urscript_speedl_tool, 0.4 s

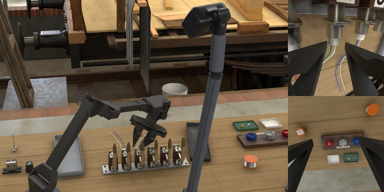R 582 658 1501, 1 100 -3, -99 0 -15, 66. L -20 923 1494, -48 87 -9, -86 -49 -16, 26. Camera 981, 0 43 90, 100 -1 0

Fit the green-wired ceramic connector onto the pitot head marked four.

speedl(in_tool([0.000, 0.000, 0.000, 0.00, 0.00, 0.00]), a=5) # right
rq_move(0) # right
speedl(in_tool([-0.001, -0.001, -0.019, 0.02, -0.01, -0.01]), a=5) # left
rq_move(155) # left
